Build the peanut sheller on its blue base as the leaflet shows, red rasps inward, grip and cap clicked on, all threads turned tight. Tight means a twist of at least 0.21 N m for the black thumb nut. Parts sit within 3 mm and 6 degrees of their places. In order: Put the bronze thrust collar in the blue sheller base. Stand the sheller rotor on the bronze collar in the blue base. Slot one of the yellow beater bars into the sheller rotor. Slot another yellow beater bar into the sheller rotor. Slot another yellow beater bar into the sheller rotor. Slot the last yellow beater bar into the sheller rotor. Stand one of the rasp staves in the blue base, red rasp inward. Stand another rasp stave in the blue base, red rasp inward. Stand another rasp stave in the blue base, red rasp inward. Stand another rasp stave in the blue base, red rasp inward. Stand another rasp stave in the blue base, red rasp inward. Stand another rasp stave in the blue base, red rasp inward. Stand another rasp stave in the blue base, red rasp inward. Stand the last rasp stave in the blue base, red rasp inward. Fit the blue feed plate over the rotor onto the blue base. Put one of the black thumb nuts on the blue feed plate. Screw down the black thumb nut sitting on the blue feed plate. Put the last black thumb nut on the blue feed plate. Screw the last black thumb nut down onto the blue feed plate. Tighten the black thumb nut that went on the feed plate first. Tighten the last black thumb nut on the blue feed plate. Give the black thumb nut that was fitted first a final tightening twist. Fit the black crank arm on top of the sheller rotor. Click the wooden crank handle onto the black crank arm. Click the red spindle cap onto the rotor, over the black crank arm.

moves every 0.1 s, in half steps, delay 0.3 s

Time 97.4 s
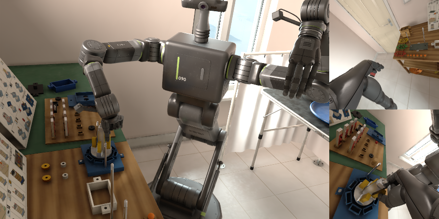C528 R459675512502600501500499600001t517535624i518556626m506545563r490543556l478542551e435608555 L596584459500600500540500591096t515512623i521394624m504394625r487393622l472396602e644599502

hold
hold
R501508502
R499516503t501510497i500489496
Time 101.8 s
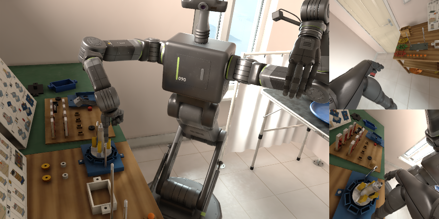C528 R459669512502600501500499600096t515488623i524606624m506607625r490540566l478540559e435604555 L596584459500600500540500591096t515512623i521394624m504394625r487393622l472396602e644599502

R461474528500526500500t500513500i500488500m500488500
R459476529500528500500t500513500i500488500m500488500
R457480529500530500500t500514500i500488500m500488500
R457482529500530500500t500512500i500488500m500488500
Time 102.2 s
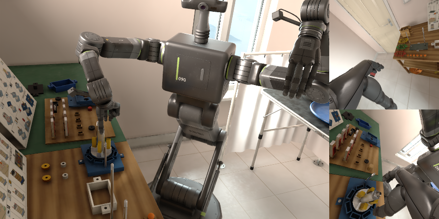C528 R454662515502600500512500599077t515500624i524589625m506594625r490540566l478540559e431601561 L596584459500600500540500591096t515512623i521394624m504394625r487393622l472396602e644600502

R455486530500530500500t500510500i500488500m500488500e476494542
R456488532501530502500t500509500i500495500m500488500
R456488532501530502500t500509500i500495500m500493500
R456492532500530500500t500502500m500495500
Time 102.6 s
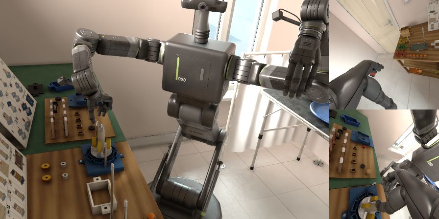C528 R445658521502600500532500595045t515516624i524574625m506579625r490540566l478540559e425600569 L596584459500600500540500591096t515512623i521394624m504394625r487393622l472396602e644600502

R455492530500530500500t500503500m500497500
R455494530500530500500m500498500
R456494532500530500500t501507499i499496499m500497499r500500499l500500499e484498541
R458496531501530502500t500500499i500499500m500499500r500500501l500499500
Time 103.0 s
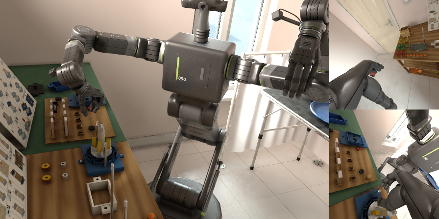C528 R436656527502600500551500586027t515526624i524566626m506568625r490540566l478540559e420600578 L596584459500600500540500591096t515512623i521394624m504394625r487393622l472396602e644599502

R458500531501530502500t500504499i500498499m500497499r500500499
R458502531500530500500t499499501i500502501m500500501r500500501
R456506532500530500500t500500501i500502500
R456508532500530500500
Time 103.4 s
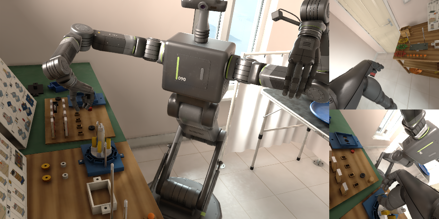C528 R427656533501600499568500573020t516530624i523563625m506565625r490540565l478539559e417600587 L595584459500600500540500591096t515512623i521394624m504394625r487393622l472396602e644599502

R457512529501530502500m500501500
R459516529501528502500
R463522527501526502500
R467528526500524500500e493510528
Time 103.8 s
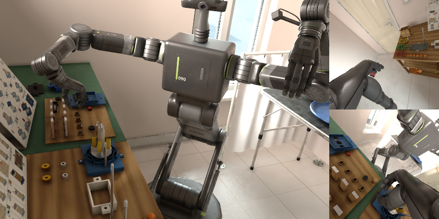C528 R418657539501600500582499557022t515529624i523565625m506565626r490540566l478539559e414603595 L595584459500600500540500591096t515512623i521394624m504394625r487393622l472396602e644599502

R471534520500522500500e494510521
R476540517500518500500e496510514
R485544511
R492540507500506500500
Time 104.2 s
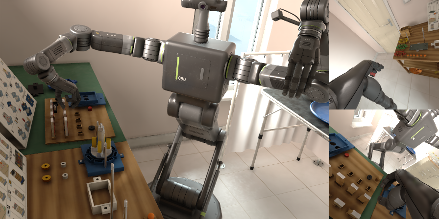C528 R411662544500600500592500540022t515529624i524566625m506566626r490540566l478539559e413605602 L595584459500600500540500591096t515512623i521394624m504394625r487393622l472396602e644599502

R499530503
R501516502
hold
R501502502
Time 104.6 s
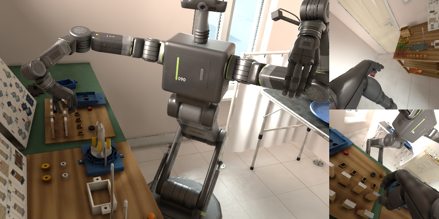C528 R407670546501600500595499532022t515529624i524566625m506566626r490540566l478539559e412608603 L595584459500600500540500592096t515512623i521394624m504394625r487393622l472396602e644600502

hold
hold
hold
hold
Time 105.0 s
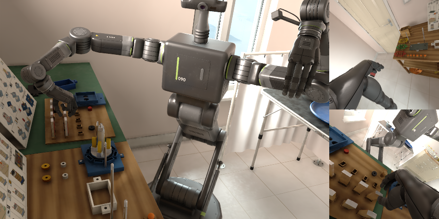C528 R407673547501600500595499531022t515529624i524566625m506566626r490540566l478539559e412609603 L595584459500600500540500591096t515512623i521394624m504394625r487393622l472396602e644600502

hold
R502496499
R504496499
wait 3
R501518502498498501500
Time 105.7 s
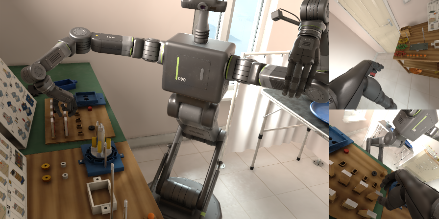C528 R407673546501600500595499531022t515529624i524566625m506566626r490540566l478539559e412609603 L595584459500600500540500591096t515512623i521394624m504394625r487393622l472396602e644600502

R503534501
R503536501
R500524500
R500512500
